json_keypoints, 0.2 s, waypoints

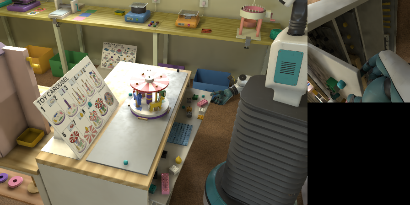R 395 -147 689, 53 82 22, 33 4 -94, 21, tips 15 22 124, 15 73 125, 6 44 66, -10 41 59, -22 41 53. Base. Camera -46 1237 1652, 43 -69 -58, -85 -53 0
{"arm": {"points": [331.5, -245.0, 663.4, 388.6, -147.6, 708.9, 402.0, -146.0, 669.9], "thumb": [15.4, 22.3, 124.0], "index": [14.7, 73.4, 124.7], "middle": [6.3, 43.8, 65.8], "ring": [-10.3, 41.3, 59.1], "little": [-22.2, 40.6, 53.5]}, "base": [0.0, 0.0, 0.000]}

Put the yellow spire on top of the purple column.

{"arm": {"points": [331.4, -245.5, 662.9, 388.4, -148.0, 708.7, 402.1, -146.4, 669.0], "thumb": [15.2, 20.9, 124.1], "index": [15.0, 73.7, 125.1], "middle": [6.3, 43.2, 72.5], "ring": [-10.3, 41.1, 62.9], "little": [-21.5, 40.2, 55.3]}, "base": [0.2, 0.1, 0.000]}
